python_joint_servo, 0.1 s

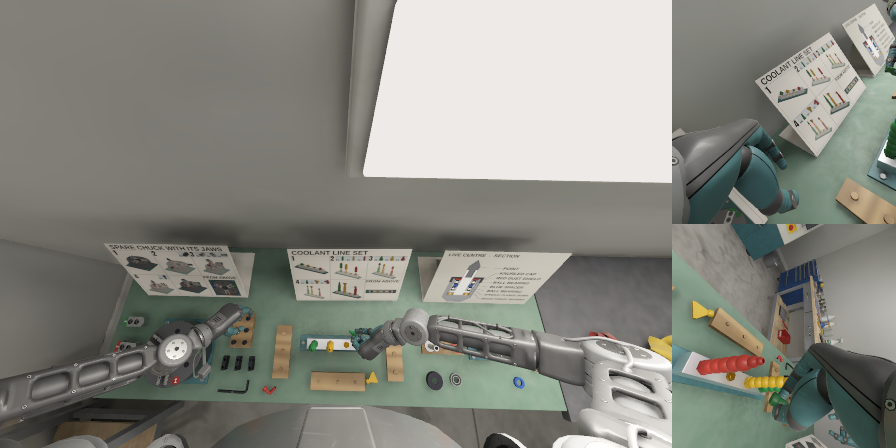R joints 20 56 -90 116 81 -29 -128, 144 -65 1006, 30 52 -80, -86 51 1, 1, tips 16 35 124, 16 58 126, 7 45 62, -10 43 55. L joints 35 87 -112 123 123 18 -58, 187 293 1025, -11 -18 -98, -88 47 1, 18, tips 15 -23 124, 15 -70 126, 6 -43 74, -10 -41 66. Torso joints 678. Base. Head 0 69. Camera 216 0 1816, 36 0 -93, 0 -100 0
right.servo_j([0.349, 0.977, -1.566, 2.032, 1.415, -0.506, -2.227])
right.gripper.move(0.001)
right.move_thumb(0.016, 0.035, 0.124)
right.move_index(0.016, 0.058, 0.126)
right.move_middle(0.007, 0.045, 0.062)
right.move_ring(-0.010, 0.043, 0.055)
left.servo_j([0.619, 1.523, -1.959, 2.153, 2.147, 0.317, -1.009])
left.gripper.move(0.018)
left.move_thumb(0.015, -0.023, 0.124)
left.move_index(0.015, -0.070, 0.126)
left.move_middle(0.006, -0.043, 0.074)
left.move_ring(-0.010, -0.041, 0.066)
torso.move(0.678)
base.move(0.000, 0.000, 0.000)
head.move(-0.001, 1.199)

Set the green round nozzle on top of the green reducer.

right.servo_j([0.210, 0.995, -1.554, 2.061, 1.333, -0.205, -2.239])
right.gripper.move(0.000)
right.move_thumb(0.018, 0.052, 0.118)
right.move_index(0.019, 0.041, 0.119)
right.move_middle(0.007, 0.044, 0.063)
right.move_ring(-0.010, 0.043, 0.056)
left.servo_j([0.619, 1.523, -1.959, 2.154, 2.147, 0.318, -1.010])
left.gripper.move(0.019)
left.move_middle(0.007, -0.043, 0.074)
head.move(-0.004, 1.197)
